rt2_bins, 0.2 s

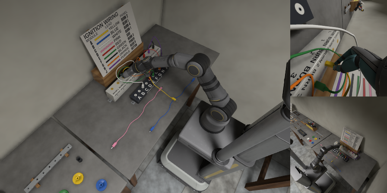R 672 58 972, 68 -16 -72, 26 97 2, 0, tips 10 32 105, 14 46 106, 5 37 57. Base. Camera 136 560 1873, 31 -43 -85, -81 -59 1

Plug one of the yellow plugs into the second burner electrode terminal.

0 128 128 131 128 128 128 255 128 128 128 128 128 128 128 128 128 128 128 128
